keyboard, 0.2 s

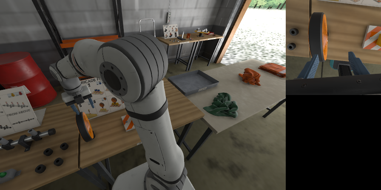R -305 427 376, 1 100 1, 82 -1 57, 65. Base. Camera 1559, 0 66 75, 100 0 0

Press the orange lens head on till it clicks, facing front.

> a29 f10 s14 e3
